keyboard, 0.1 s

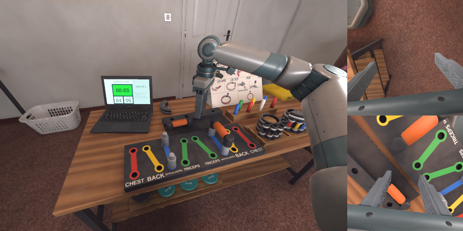R 121 341 496, 0 100 -1, -49 0 -87, 60. L -642 278 96, 0 100 0, -96 0 -27, 128. Base. Head -15 36. Camera 502, 0 59 81, 100 0 0

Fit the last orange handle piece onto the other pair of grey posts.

R> a8 f4 w7 q4
